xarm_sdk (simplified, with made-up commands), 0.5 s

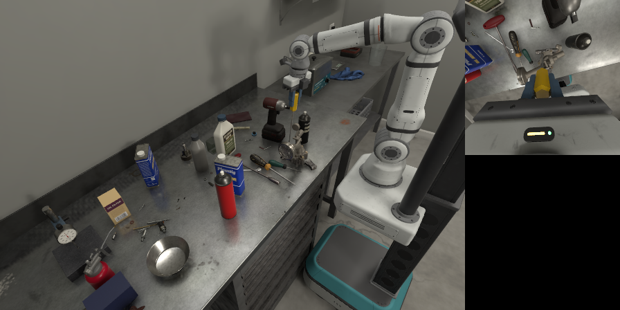R 434 100 315, 6 -1 -100, -19 -98 -1, 25. Base. Camera -59 950 853, 56 -53 -64, -74 -67 -10
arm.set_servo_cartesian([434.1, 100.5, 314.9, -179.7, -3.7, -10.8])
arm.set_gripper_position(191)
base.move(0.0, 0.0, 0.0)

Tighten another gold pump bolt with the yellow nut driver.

arm.set_servo_cartesian([438.2, 99.9, 312.4, -179.7, -3.7, -10.8])
arm.set_gripper_position(116)
